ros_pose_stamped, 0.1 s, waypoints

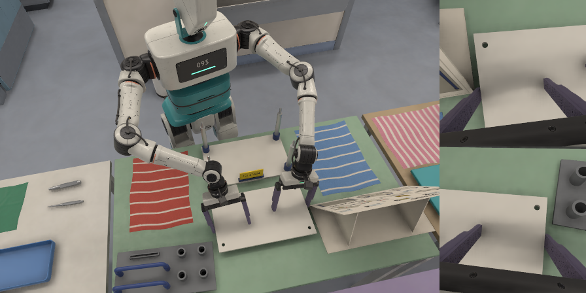R 630 -122 34, 43 4 -90, -24 -96 -16, 128. L 661 123 35, 21 -22 -95, -24 -96 16, 128. Base. Camera 1022 -284 1142, -55 20 -81, 41 91 -5
right_pose: {position: {x: 0.6302, y: -0.1222, z: 0.0344}, orientation: {x: -0.965, y: 0.138, z: -0.216, w: 0.051}}
right_gripper: {position: 0.1280}
left_pose: {position: {x: 0.6605, y: 0.1229, z: 0.0352}, orientation: {x: 0.982, y: -0.111, z: 0.119, w: 0.096}}
left_gripper: {position: 0.1280}
base: {forward: 0.0000, left: 0.0000, turn_left: 0.000}

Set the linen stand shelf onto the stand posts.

right_pose: {position: {x: 0.6332, y: -0.1118, z: 0.0347}, orientation: {x: -0.965, y: 0.140, z: -0.215, w: 0.052}}
left_pose: {position: {x: 0.6593, y: 0.1119, z: 0.0353}, orientation: {x: 0.982, y: -0.110, z: 0.119, w: 0.096}}
